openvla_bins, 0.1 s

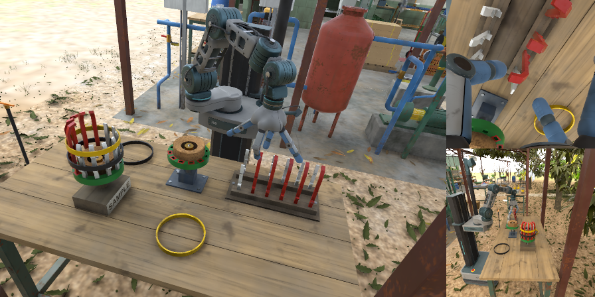R 129 4 913, -11 83 55, -49 44 -75, 54, tips 0 -36 157, 124 0 138, 0 36 157, -124 0 138. Base. Camera 714, 10 -82 -56

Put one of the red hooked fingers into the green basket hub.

128 133 133 128 128 128 74 128 132 128 128 128 128 128 124 128 128 128 128 128 128 128
